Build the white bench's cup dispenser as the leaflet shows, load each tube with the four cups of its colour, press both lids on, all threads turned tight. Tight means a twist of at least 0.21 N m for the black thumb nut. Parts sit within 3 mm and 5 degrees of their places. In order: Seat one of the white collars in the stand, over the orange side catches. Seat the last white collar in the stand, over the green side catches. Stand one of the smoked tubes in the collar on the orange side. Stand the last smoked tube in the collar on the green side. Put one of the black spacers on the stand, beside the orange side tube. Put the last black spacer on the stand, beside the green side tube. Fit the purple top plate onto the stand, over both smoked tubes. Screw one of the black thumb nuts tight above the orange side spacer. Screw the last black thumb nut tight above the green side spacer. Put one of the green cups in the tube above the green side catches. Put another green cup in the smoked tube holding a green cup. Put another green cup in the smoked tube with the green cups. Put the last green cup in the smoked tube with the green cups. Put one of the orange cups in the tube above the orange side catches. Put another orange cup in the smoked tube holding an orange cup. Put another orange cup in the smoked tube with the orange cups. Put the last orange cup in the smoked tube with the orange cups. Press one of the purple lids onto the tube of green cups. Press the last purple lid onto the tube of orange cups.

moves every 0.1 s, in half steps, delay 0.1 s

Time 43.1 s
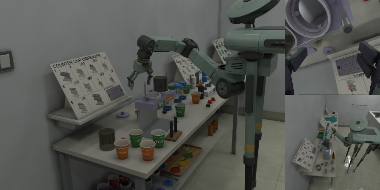C517 R494599630482594529415500448102e566559677

B477508502
B463514503
B453517504
B451518504
B456516504
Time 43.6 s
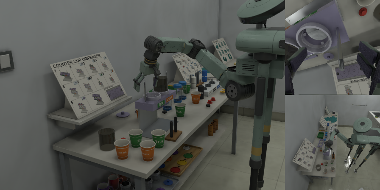C517 R504599615482594529415500447102e574559665

B466512503
B482506502
hold
hold
hold
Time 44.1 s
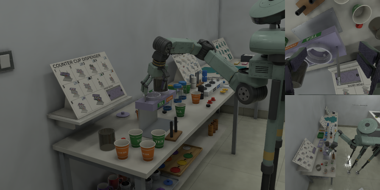C517 R512599603481594529416500446102e583559651

hold
hold
hold
R496502498
R482512492500498500500
R461524484500496500500
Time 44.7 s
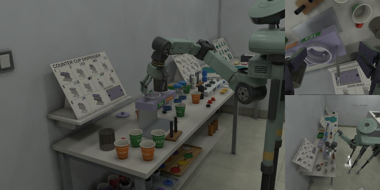C517 R511599604481594529416500446102e583559652

R440536477500494500500
R425544471500494500500
R420548469500494500500
R417548466499492502500
R415550465499492502500
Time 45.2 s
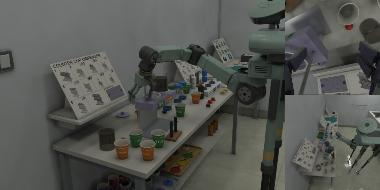C517 R494610597481594528419501442102e571564644

R414550467501492503500
R414550467501492503500
R416548467499492502500
R416548467499490502500
R418550468499490502500
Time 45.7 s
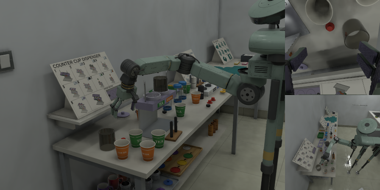C517 R471623588480594526423501437102e556573630

R422548470501492503500
R429544473501494503500
R452536485
R472530495
R488518502498498504500
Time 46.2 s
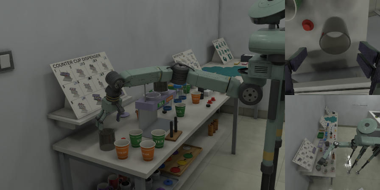C517 R455635582478594526426501433102e546582613

hold
hold
hold
hold
hold
R497516501
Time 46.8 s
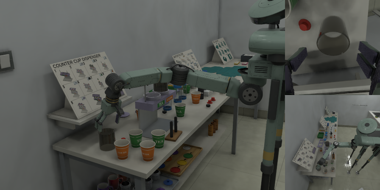C517 R454636582477594525427500432102e545583613

R492534503
R488552508
R486556514
R488546512
R492532508
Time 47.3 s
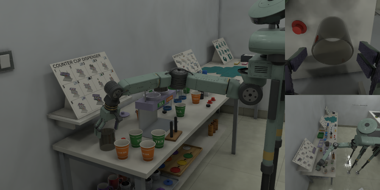C517 R452645584477594525426500432102e544588613

R497516503
hold
hold
R500500500502500501470
hold
R500500500
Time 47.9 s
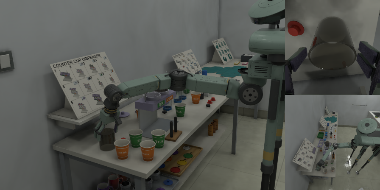C517 R451650585477594525426500432102e544590613

hold
hold
hold
hold
hold
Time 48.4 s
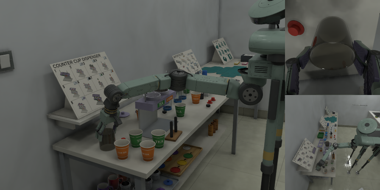C517 R451650585477594526427500432083e544590613

hold
hold
R506478496
R513456490
R520428493
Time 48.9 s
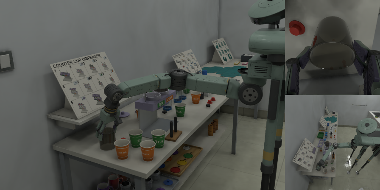C517 R451647584476594526427500432083e544590613

R527412507
R534412538499504497500
R538420565499506497500
R537426578498510499500
R534422579500512500500
